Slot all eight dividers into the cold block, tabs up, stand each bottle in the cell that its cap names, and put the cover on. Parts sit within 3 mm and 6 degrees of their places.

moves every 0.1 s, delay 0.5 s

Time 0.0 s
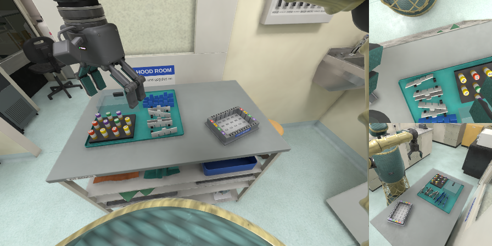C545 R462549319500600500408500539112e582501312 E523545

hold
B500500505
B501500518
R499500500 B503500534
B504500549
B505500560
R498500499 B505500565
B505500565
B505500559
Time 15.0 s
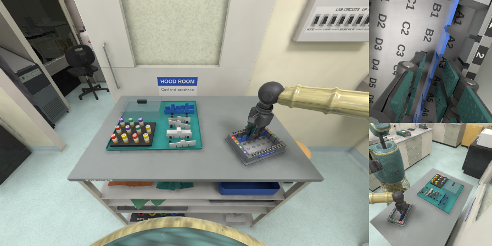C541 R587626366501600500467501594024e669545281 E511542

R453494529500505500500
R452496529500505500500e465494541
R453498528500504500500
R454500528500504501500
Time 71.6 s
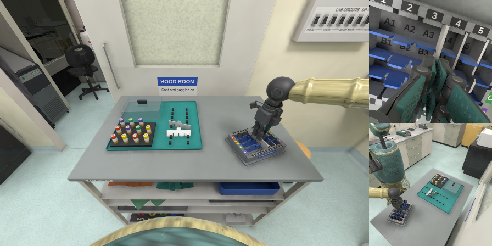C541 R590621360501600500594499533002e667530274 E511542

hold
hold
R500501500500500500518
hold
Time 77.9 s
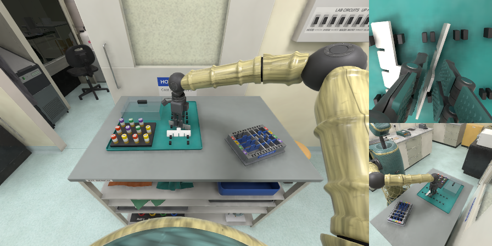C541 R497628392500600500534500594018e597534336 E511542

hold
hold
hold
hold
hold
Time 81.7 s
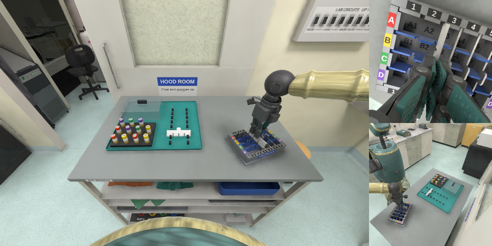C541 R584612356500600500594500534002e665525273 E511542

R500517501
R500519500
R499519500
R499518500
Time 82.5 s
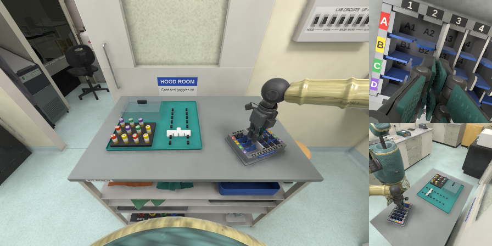C541 R583621357500600500594500533002e665529276 E511542

hold
hold
R500500500500500500518
hold
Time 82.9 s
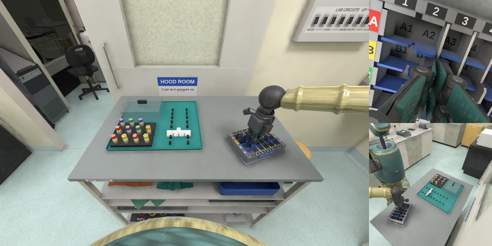C541 R583626357500600500594500533002e665531278 E511542

hold
hold
R499495499
R499488500
R495479501499498500500
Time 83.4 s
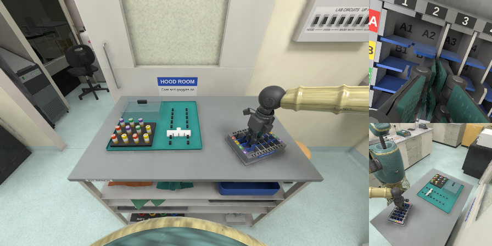C541 R583626357500600500594500533017e665531278 E511542

R488470504497495500500
R479472508494492500500
R470482512492488500500
R464492514490486501500
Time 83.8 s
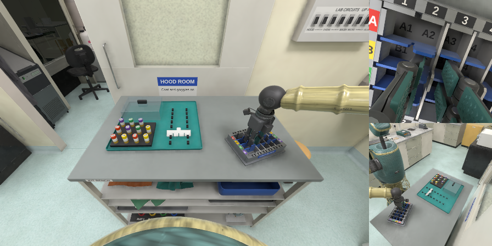C541 R583624356500600500594500533024e665530277 E511542

R462497514490485502500e470501542
R463499514490486503500e471505540
R464500513490486503500e470507539
R463501514490486503500
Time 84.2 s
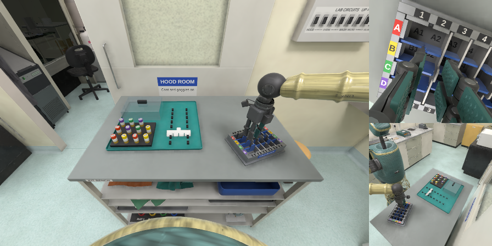C541 R577613359500600494591502542024e658524284 E511542

R463503514490486504500
R463503513491486505500
R464503513491486505500
R464503513490486505500
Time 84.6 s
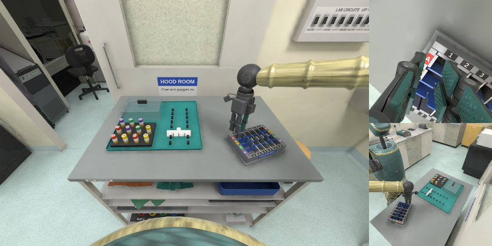C541 R561612365500598479579513560024e645525302 E511542

R463503514490487506500
R463503514490487507500
R464503513490487507500
R464503513491488507500
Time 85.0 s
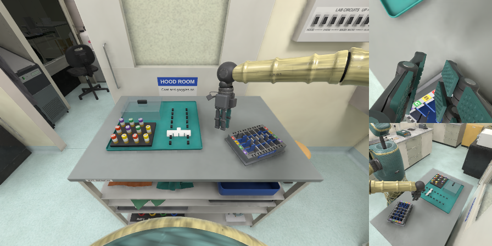C541 R545613371500593464563527572024e630530317 E511542

R464504514491488508500
R464505514490488509500
R463507514490488509500
R464509513491489509500
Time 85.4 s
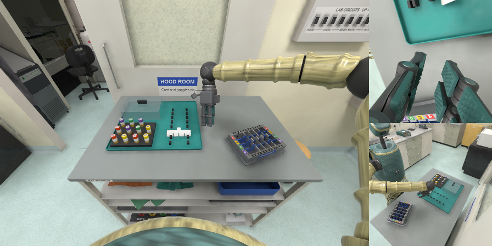C541 R529614378501587450544544578024e614538331 E511542

R466511512491490508500
R471513510492492508500
R477515508494494507500
R485515505496496504500
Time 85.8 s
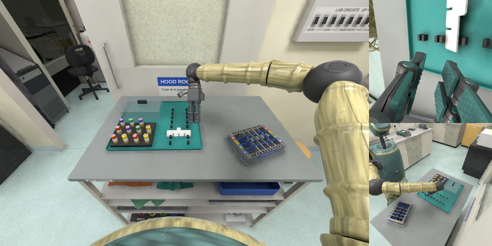C541 R513616384501578438523560576024e597549341 E511542

R493512502498498502500
R498507501
R500503500
hold
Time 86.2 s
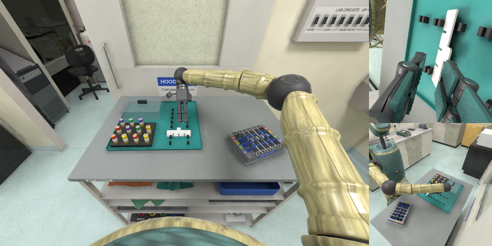C541 R499621389501570428504572570024e581561347 E511542

hold
R500502495
R500505490500499500500
R500507488
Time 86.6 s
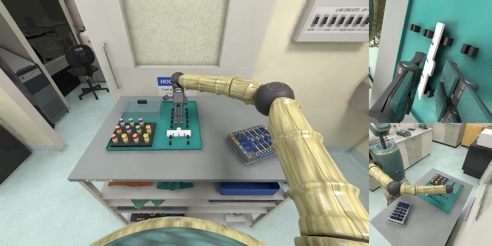C541 R496625390500568426500574568024e578564348 E511542

R500508487
R500506490500500501500
R500504493
hold
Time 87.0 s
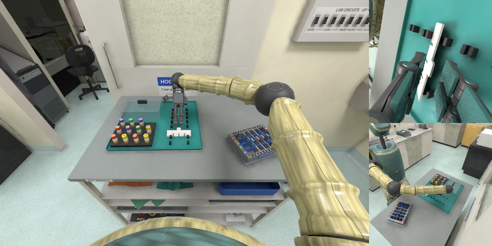C541 R496626389501568427500573568024e579564348 E511542

hold
hold
hold
R500500499499500500476
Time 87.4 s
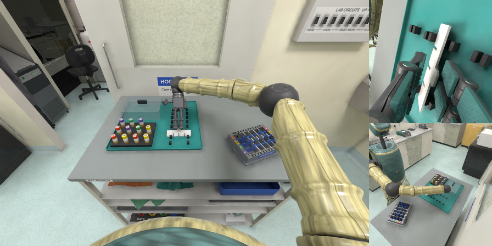C541 R496629384501568427499573568024e582565347 E511542

hold
hold
hold
hold
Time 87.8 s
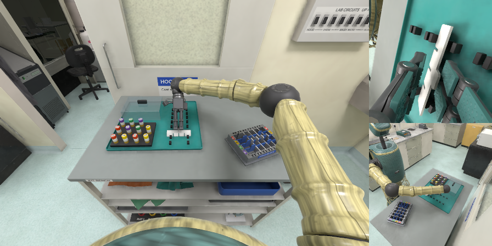C541 R496629384501568426499574568024e583565347 E511542

hold
hold
hold
R500492500
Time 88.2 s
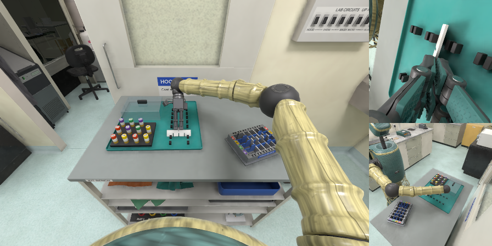C541 R496629383501567426499574567002e583566347 E511542

R502484499501501499500
R511480495504504496500
R522480492507507493500
R530483490509509492500
R532486488509510491500
R531489488509511491500
R532490489509511491500
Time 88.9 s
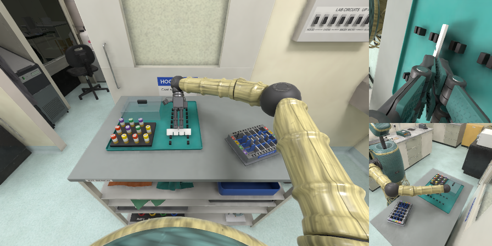C541 R497625383501568427501573568002e586561346 E511542

R533491489509511492500
R532492488510512492500
R532493488510512492500
R531492489509512493500
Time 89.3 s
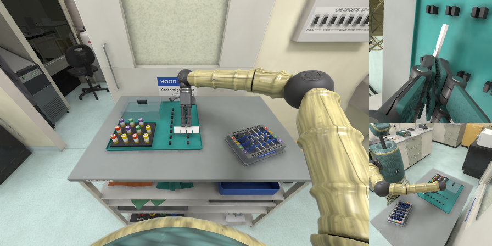C541 R509618378501577437520562576002e602548339 E511542

R531493489509513494500
R532493488509513494500
R532493488509513494500
R532493489510513494500
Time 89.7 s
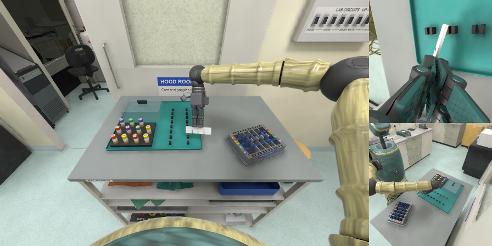C541 R524615373500586449541547578002e617536329 E511542

R532493489510513495500
R531493488509513496500
R531494488509514497500
R531494489509514497500e529493465
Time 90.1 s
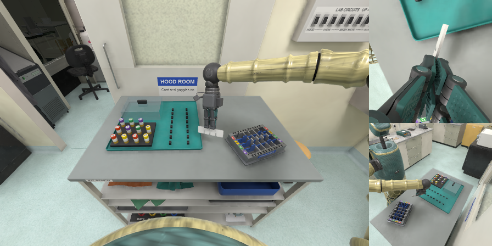C541 R538612368500592461560531574002e630527316 E511542

R532495489509514497500e528496465
R532496489509514497500
R530498489509513498500
R526499490508512499500
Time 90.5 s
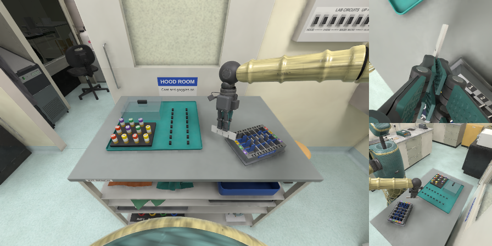C541 R552609363500597475575516564002e643521301 E511542

R522501492507510499500
R517504494505507499500
R511506496503505499500
R505506498
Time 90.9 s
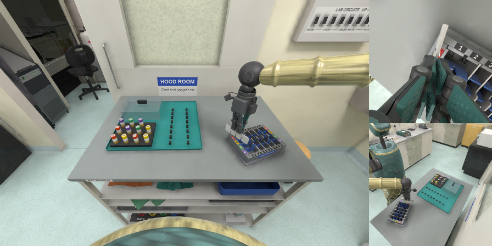C541 R566608358500599490588505547002e655520285 E511542

R501503499501501500500
R500501500
hold
hold
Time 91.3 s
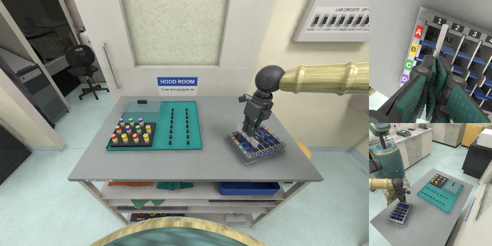C541 R575609355500600499594500535002e661521276 E511542

R499506500
R499513501
R499517501
R499518500
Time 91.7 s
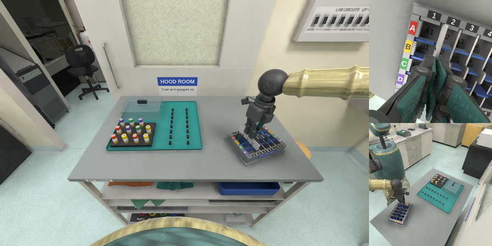C541 R576610354500600500594500533002e662521276 E511542

R500518500
R500517500
R499515500
R499510500
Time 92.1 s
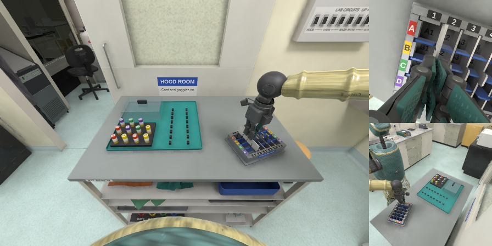C541 R576614355500600500594500533002e662523278 E511542

R500505499
hold
hold
hold
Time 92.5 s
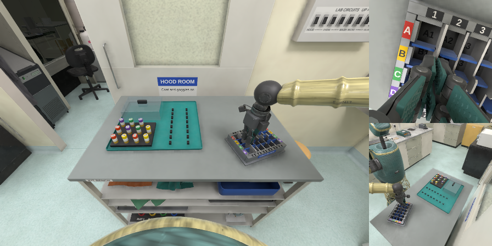C541 R576622355500600500594500533002e662525280 E511542

R499500500500500500518
hold
hold
hold
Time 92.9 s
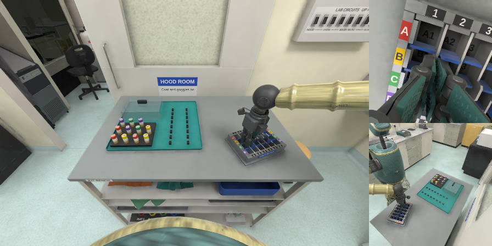C541 R576624354500600500594500533002e662526280 E511542

R500495500
R500487500e503499495
R491480501500499500500
R476477503500497500500
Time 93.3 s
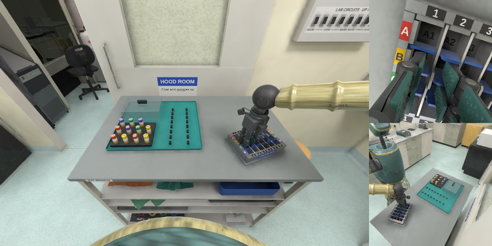C541 R576624354500600500594500533024e661526280 E511542

R461480506500494500500
R450487507500493500500
R446493507500493500500
R445496508500492500500
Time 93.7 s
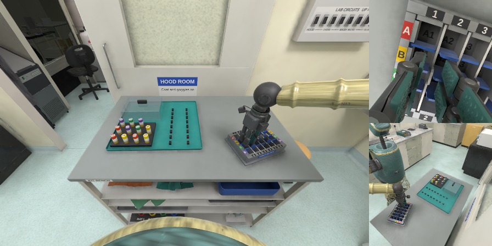C541 R575619355500600500594500534024e661525280 E511542

R446497507500492500500e462493536
R445498507500492500500e462496535
R445499507500492501500
R445499508500492501500
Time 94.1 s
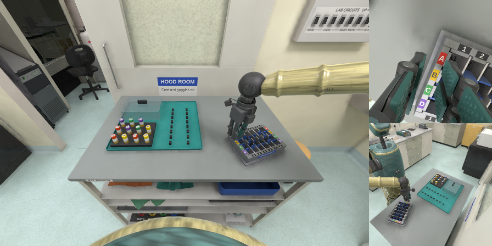C541 R555612357500600500590500543024e648517292 E511542

R446499508500493501500
R446499507500493501500
R446499507501492501500
R446499507501492500500
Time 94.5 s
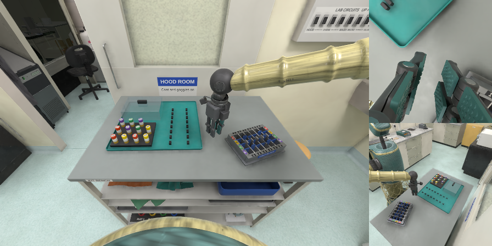C541 R531612361501600500584499554024e630514308 E511542

R446499507500492500500
R446499508500492501500
R446498508500492501500
R446498507500493501500
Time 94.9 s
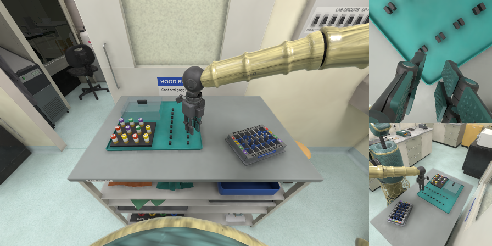C541 R507611364500600500578500563024e611513320 E511542

R446499507501493500500
R446499508501492500500
R446499508501492501500
R447499508500492501500
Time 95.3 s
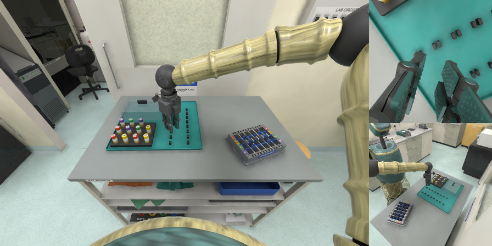C541 R483610368500600499569500572024e590515330 E511542

R446499507500492501500
R446501507501493501500
R447502507501493500500
R450503507501493500500
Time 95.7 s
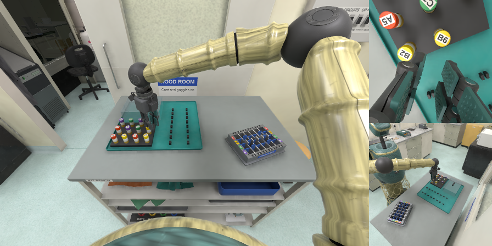C541 R459610371501600500560500580024e569519335 E511542

R456506506501494501500
R465509505501495501500
R477509504501496501500
R488509503
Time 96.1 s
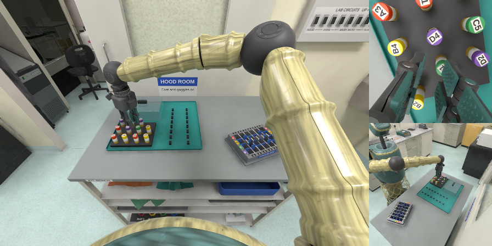C541 R435610374501600499551500586024e546525338 E511542

R496506502
R500502501500500500500
R501500500
hold
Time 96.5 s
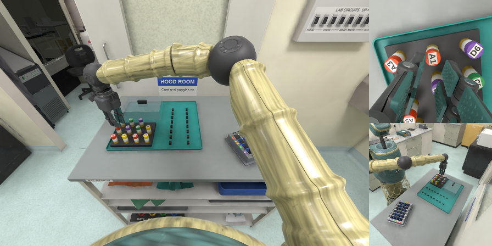C541 R420613376500600500544500590024e531532338 E511542

hold
hold
hold
R501500500
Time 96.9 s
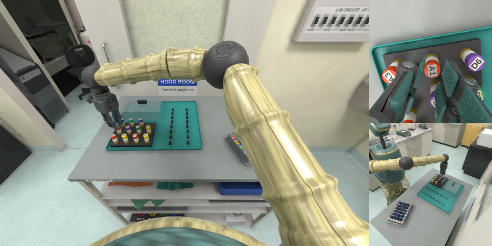C541 R418615377500600500543500590024e529533339 E511542

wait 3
R500507501500500500505
R499513502
R499514502
R500511501
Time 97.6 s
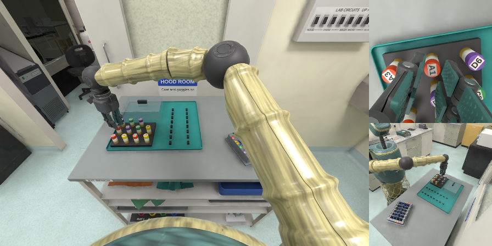C541 R419615377500600500543500590024e530533339 E511542

hold
R500501499
hold
hold
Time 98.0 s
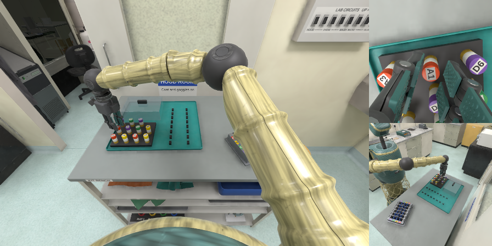C541 R418620377500600500543500590029e529536339 E511542

R500500500500500500487
hold
hold
hold
hold
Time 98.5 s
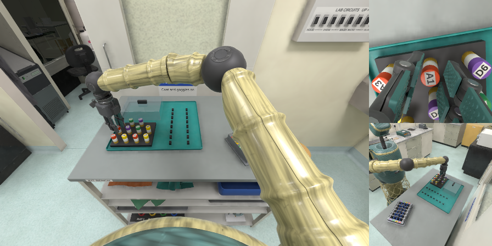C541 R418621377500600500543500590029e529536340 E511542

hold
R500491500
R501480500
R505468499
R511460499
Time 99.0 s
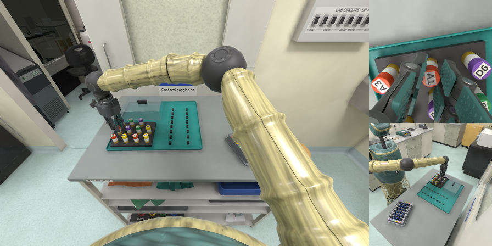C541 R418621378500600500543500590020e529537340 E511542

R525459498
R538465496
R548475496
R552485495e550482496
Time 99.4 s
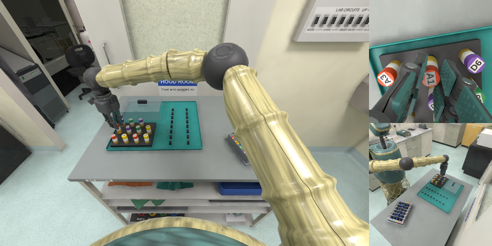C541 R419613377500600500543500590020e531533339 E511542

R554492495
R555497495
R556500495
R556501495
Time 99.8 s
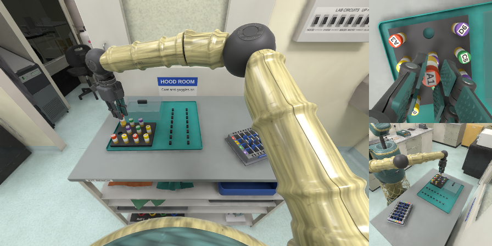C541 R434598376500600501543500590020e546523337 E511542

R556502495
R555502495
R556503495
R556502495
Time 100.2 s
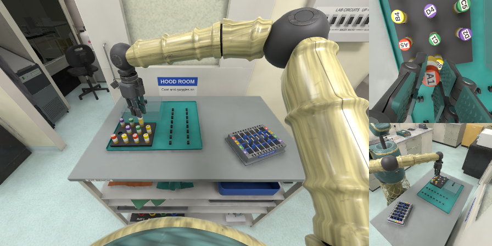C541 R458596374499600500543500590020e570517335 E511542

R556502495
R556502495500500499500
R555502495
R555502496
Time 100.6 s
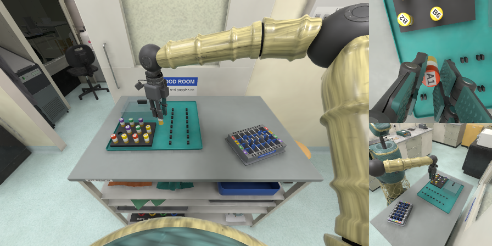C541 R482596372499600500543500590020e593516329 E511542

R555502496
R555502495
R555501495
R555501495
